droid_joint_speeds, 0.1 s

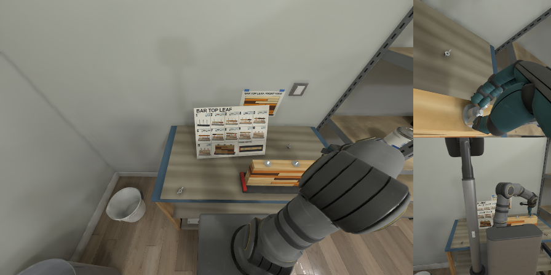R joints 21 5 -38 112 34 34 -49, 344 -335 225, 0 1 -100, 85 -53 0, 13, tips 1 26 103, 17 49 104, 5 53 105. Torso joints 591. Base. Head 0 47. Camera 19 158 713, 68 0 -73, 0 -100 0

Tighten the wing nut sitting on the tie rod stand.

[-0.43, -0.08, -0.14, 0.07, -1.47, -0.25, 2.24, 1.00, 0.000, 0.000, 0.000, 0.000, 0.000, 0.000, 0.000, 0.000, 0.000, 0.000, 0.000, 0.000, 0.00, 0.00, 0.00]
